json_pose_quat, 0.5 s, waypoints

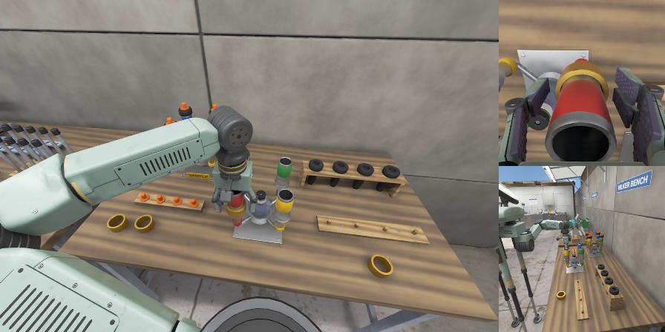R 552 93 157, 0 0 -100, 0 100 0, 78. Base. Head 8 42. Camera 239 12 593, 74 10 -67, 14 -99 0
{"arm": {"position": [0.552, 0.093, 0.157], "rotation": [0.002, -0.001, 1.000, -0.001], "gripper": 0.078}, "base": [0.000, 0.000, 0.000], "head": [0.139, 0.732]}

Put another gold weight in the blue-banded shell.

{"arm": {"position": [0.550, 0.110, 0.281], "rotation": [0.000, -0.018, 1.000, -0.001]}}
